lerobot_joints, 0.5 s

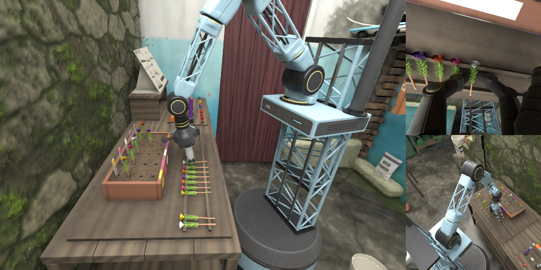R joints -6 44 -7 114 10 35 89, 588 7 37, -22 1 -98, -12 -99 2, 16, tips 0 -21 176, 30 124 157, 0 19 179, -30 124 157. Torso joints 550. Camera 812 753 553, -31 -84 -44, -94 33 4
{"j1.pos": -6.0, "j2.pos": 44.2, "j3.pos": -6.8, "j4.pos": 114.4, "j5.pos": 9.7, "j6.pos": 34.6, "j7.pos": 89.2, "grip.pos": 11, "thumb_x.pos": 0.0, "thumb_y.pos": -20.8, "thumb_z.pos": 175.7, "index_x.pos": 30.3, "index_y.pos": 124.4, "index_z.pos": 157.1, "middle_x.pos": 0.0, "middle_y.pos": 19.0, "middle_z.pos": 178.5, "ring_x.pos": -30.3, "ring_y.pos": 124.3, "ring_z.pos": 156.9, "t1.pos": 549.9}

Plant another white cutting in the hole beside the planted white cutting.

{"j1.pos": -6.0, "j2.pos": 44.2, "j3.pos": -6.9, "j4.pos": 114.4, "j5.pos": 9.7, "j6.pos": 34.6, "j7.pos": 89.2, "grip.pos": 5, "thumb_x.pos": 0.0, "thumb_y.pos": -18.2, "thumb_z.pos": 175.7, "index_x.pos": 30.3, "index_y.pos": 120.4, "index_z.pos": 161.1, "middle_x.pos": 0.0, "middle_y.pos": 14.0, "middle_z.pos": 177.5, "ring_x.pos": -30.3, "ring_y.pos": 120.4, "ring_z.pos": 160.9, "t1.pos": 549.9}
